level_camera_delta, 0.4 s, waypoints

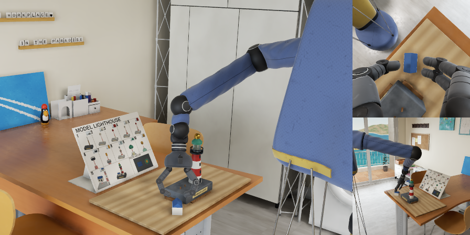R 32 753 1582, 0 93 -38, -100 -1 -1, 49, tips 0 -37 160, 15 35 161, -15 35 161. Base. Camera 834, 1 26 96, 100 -4 0

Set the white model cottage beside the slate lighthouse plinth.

R501548495500499499500t500500500i500500500m500500500 B500500500
